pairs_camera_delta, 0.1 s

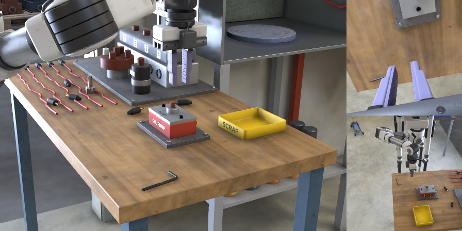R 14 -84 1167, -1 93 36, 87 -17 46, 22. Base. Camera 528, 1 -93 -36

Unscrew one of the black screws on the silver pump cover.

position x=+0 y=+0 z=+16 rotation rx=+0.0 ry=+24.5 rz=+8.9 grip=-6
